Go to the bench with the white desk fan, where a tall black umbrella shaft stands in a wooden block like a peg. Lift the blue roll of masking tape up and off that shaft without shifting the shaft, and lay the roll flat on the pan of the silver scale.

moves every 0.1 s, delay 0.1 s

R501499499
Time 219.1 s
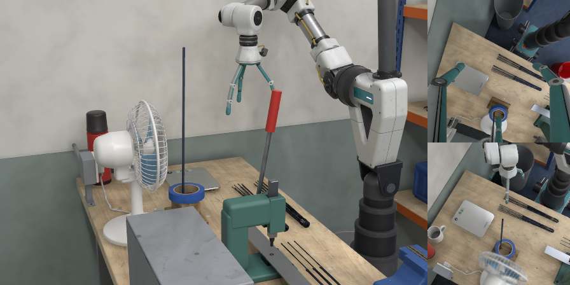C518 R525629742500600500527500404175t500404700i583548700m417548700e569546818

R501500498500498501500t500506500i495497500m505497500
R500501496501494501500t500512500i490494500m510494500
R498504492501489502500t500512500i490494500m510494500
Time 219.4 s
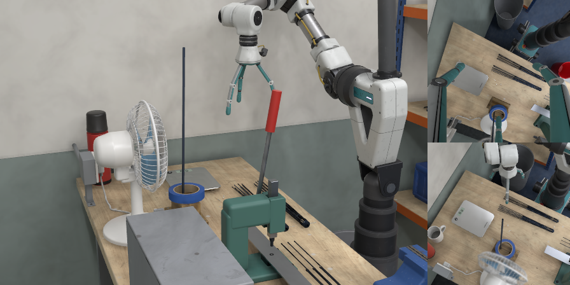C518 R525629742500600500528500404175t500404700i583548700m417548700e569546818

R496507488501484503500t500511500i491495500m509495500
R493510483501480503500t500511500i490495500m510495500
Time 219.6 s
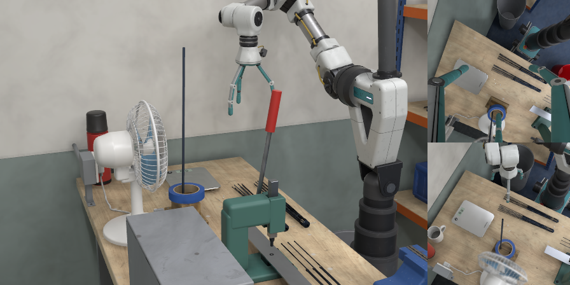C518 R525629741499600501533501406157t500415700i574542700m427542700e568545817

R492513479502478504500t500511500i491495500m509495500
R489517474502477504500t500511500i491495500m509495500e476502482
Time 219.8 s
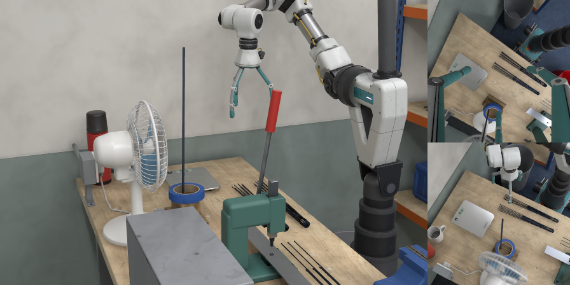C518 R523631738497600501544502410144t500422700i568539700m432539700e566545816

R487520471502477504500t500511500i491494500m509494500e468509482
R486522469501477504500t500511500i491494500m509494500e464515483
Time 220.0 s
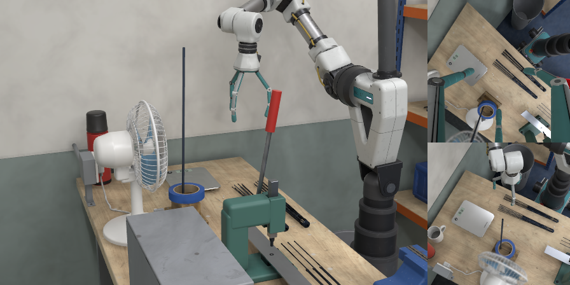C518 R521634734495600502555505417130t500429700i562536700m438536700e562544812

R485522470501477504500t500511500i490494500m510494500e462520484
R485522470501476504500t500511500i490495500m510495500e464521483
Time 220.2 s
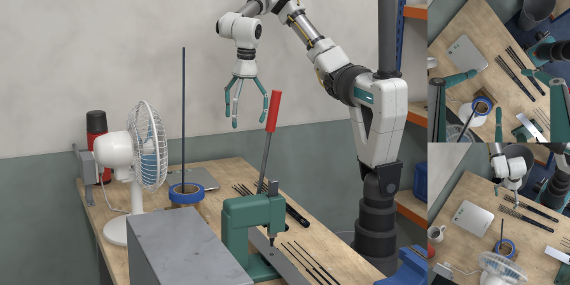C518 R518638729492600502566507425115t500437700i556532700m444532700e556546808

R485522470501476504500t500511500i490495500m510495500e464524483
R484523470501476504500t500512500i490494500m510494500e467523482
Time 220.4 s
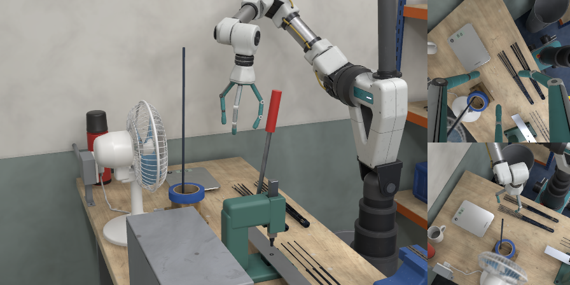C518 R515642724490599502576509436101t500444700i550529700m450529700e550549805

R484523470502477504500t500512500i490494500m510494500e470520481
R483524471502477504500t500512500i490494500m510494500e470524482
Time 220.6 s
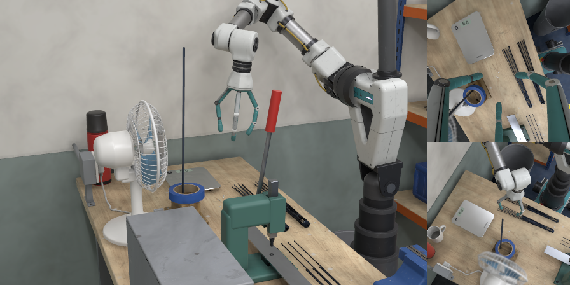C518 R513645720488599501582511444090t500450700i545526700m455526700e544553801

R483523472501477505500t500512500i490494500m510494500e473524483
R482524473501477504500t500511500i489494500m511494500
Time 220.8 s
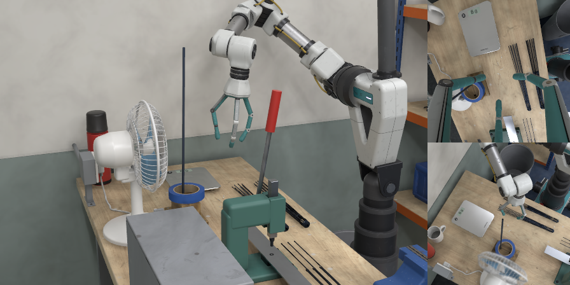C518 R509650714485599501590514460071t500460700i537521700m463522700e539556797

R481524474501477505500t500506500i495497500m505497500
R482525475501476504500t500503500i495497500m505497500
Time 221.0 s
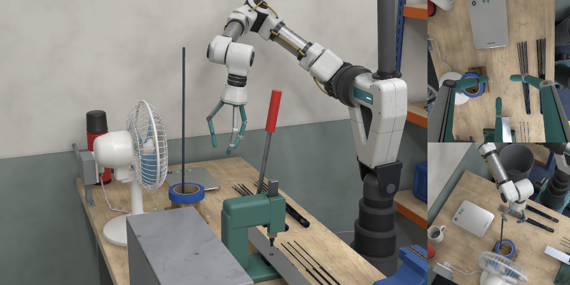C518 R505655709483599499595516473056t500468700i531518700m469518700e534560794

R482524477501476504500t500505499i495497499m505497499
R483522481501476504500t500510498i488493497m512493497
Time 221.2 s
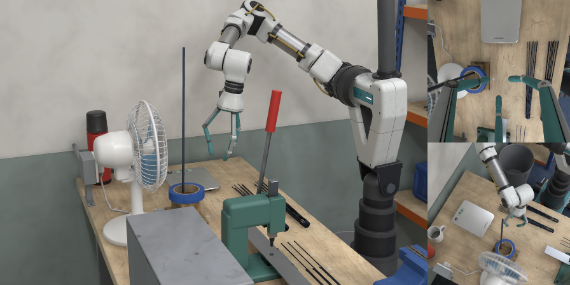C518 R502658706482598498597518483051t500470700i528516700m472516700e531562790

R484519485502477505500t500499500i499500500m501500500e488516494
R487516489501477505500e490517498
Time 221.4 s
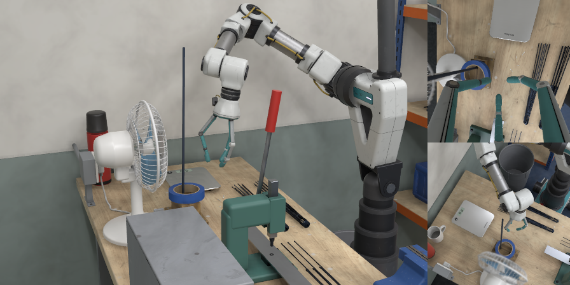C518 R498663701480598496598520501039t500475699i523513699m477513699e529564787

R489513491501478504500e492515501
R492510494501481504500m498501500e495511503
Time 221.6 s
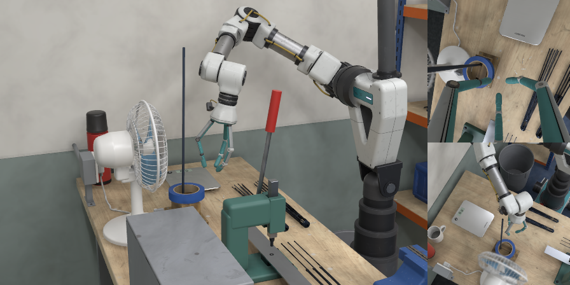C518 R495666699478597494596523515042t500472699i523514699m477514699e527567786

R495507496501485503500i501500500e496510504
R497504498501490502500
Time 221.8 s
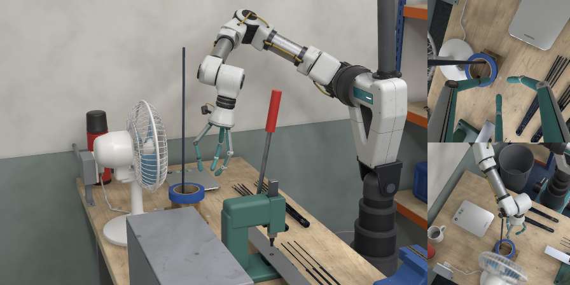C518 R493668698477597492594524524045t500471700i525515700m475515700e526568786

hold
hold
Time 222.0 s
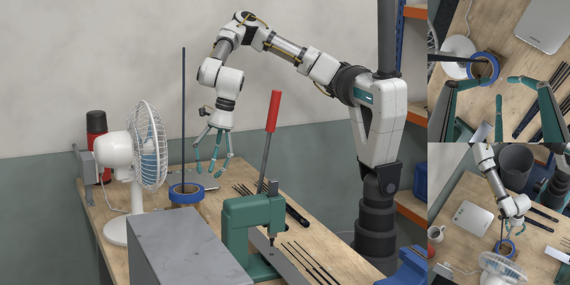C518 R492669697476597491591526532046t500471700i525515700m475515699e525570786

R502499499500499500500
hold
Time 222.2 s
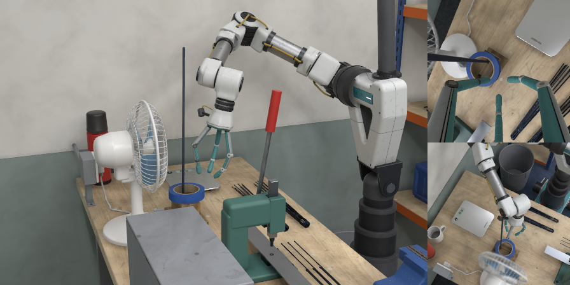C518 R492670697476597491590526535046t500471700i525515700m475515699e525570787

hold
R497504498
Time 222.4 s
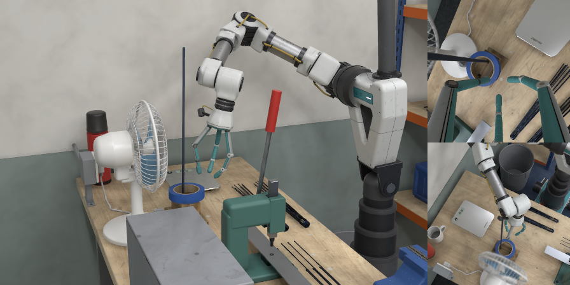C518 R492670697476597490590526535046t500471700i525515700m475515699e525570787

R493510496
R489518494e491515493
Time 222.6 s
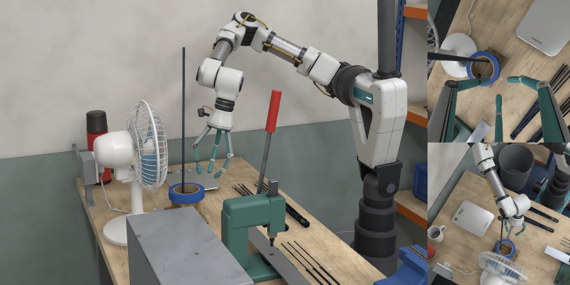C518 R492670697476597490590526535046t500471700i525515700m475515699e525570787

R487523493e488523494
R490524494500500501500e488525494
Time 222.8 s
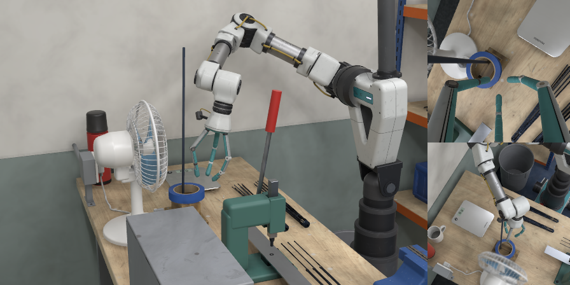C518 R491672697476597490590526535046t500471700i525515700m475515699e524572785

R494522496e491520498
R498517498e494515500
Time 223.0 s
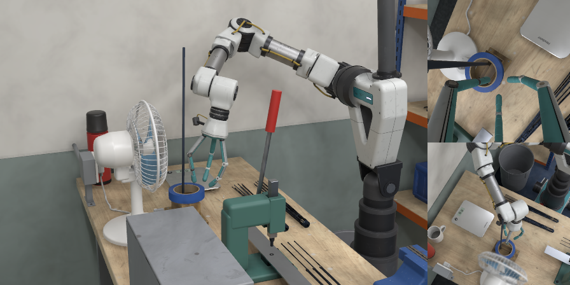C518 R488677695476597491590525535046t500471700i525515700m475515699e521576784

R501513499e495514500
R501508499e497509501
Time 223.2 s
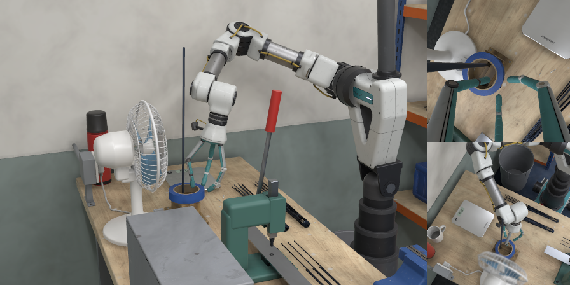C518 R487680695476597491590526535046t500471700i525515700m475515699e520578783

hold
hold
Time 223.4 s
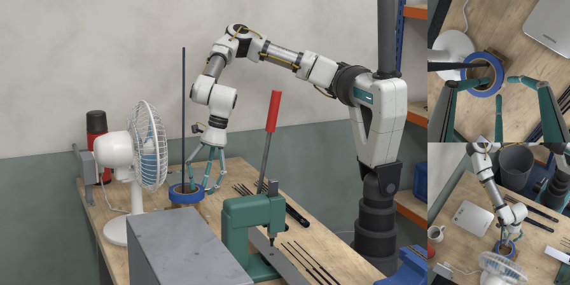C518 R487683695476597491590526535046t500471700i525515700m475515699e520580783

hold
hold
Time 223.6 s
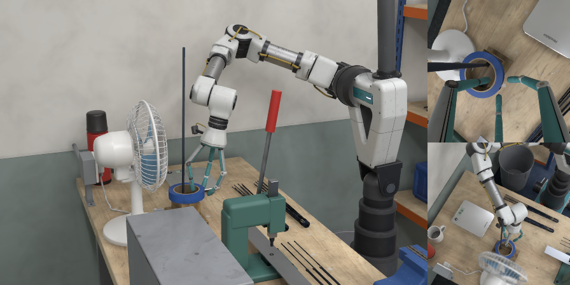C518 R487683695476597490590526535046t500471700i525515700m475515699e520580783

hold
R502498499
R502497499
hold
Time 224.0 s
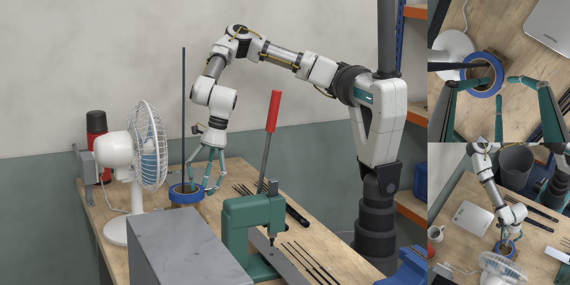C518 R487683695476597490590526535046t500471700i525515700m475515699e520580783

R502498499
hold
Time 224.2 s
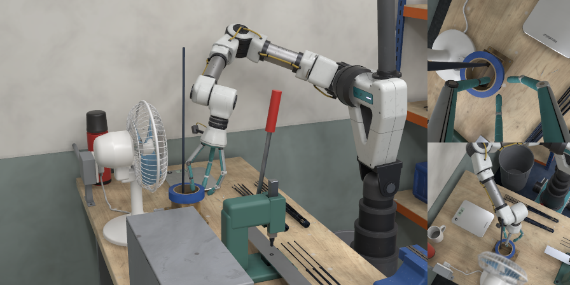C518 R487683695476597490590526535046t500471700i525515700m475515699e520580783

hold
Rt500505500i495497500m504497500
hold
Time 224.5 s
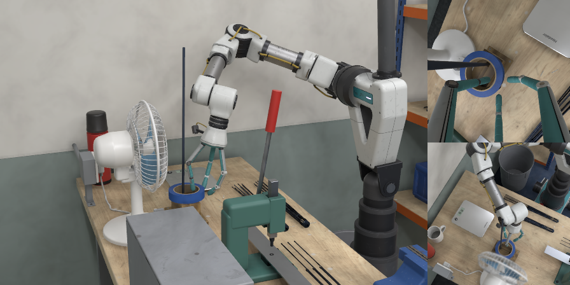C518 R487683695476597490590526535046t500471700i525515700m475515699e520580783

Rt500505500
Rt500505500i495497500m504498500
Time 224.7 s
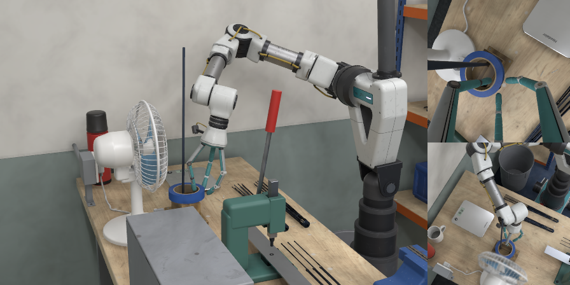C518 R487683695476597490590526535037t500475700i521512700m478512699e520580783

Rt500505500m504498500
Rt500505500i496497500m504498500
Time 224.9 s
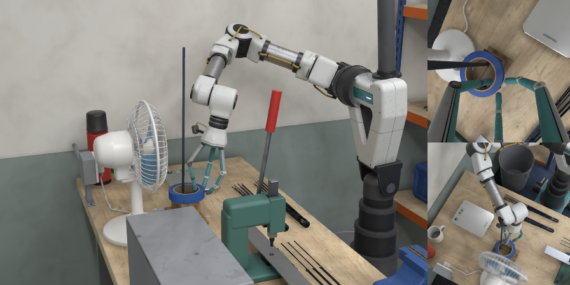C518 R487683695476597490590526535031t500478700i519511700m480511699e520580783

Rt500505500i496497500m504498500
Rt500505500i495498500m504498500
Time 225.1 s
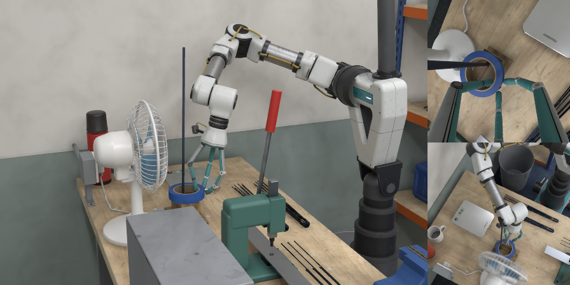C518 R487683695476597490590526535027t500481700i517510700m482510699e520580783

Rt500505500i495498500m504498500
Rt500500499i499500500m504498500
